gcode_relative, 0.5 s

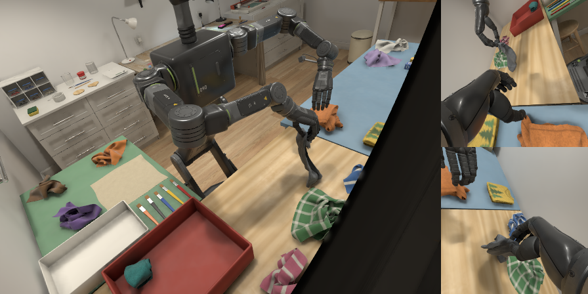R 450 95 1008, 4 3 -100, 70 71 5, 2, tips 16 42 122, 21 59 125, 4 58 125, -13 54 122, -28 56 109. L 347 350 969, 3 -7 -100, -40 91 -7, 60, tips 15 -9 124, 21 -84 125, 4 -84 125, -13 -85 122, -28 -87 109. Base. Camera 843 -561 1619, -63 44 -64, 68 72 -17

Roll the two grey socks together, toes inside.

T1 G91 G1 X-30.2 Y-32.9 Z-32.8 A-3.7 B3.4 C5.0 S0.0
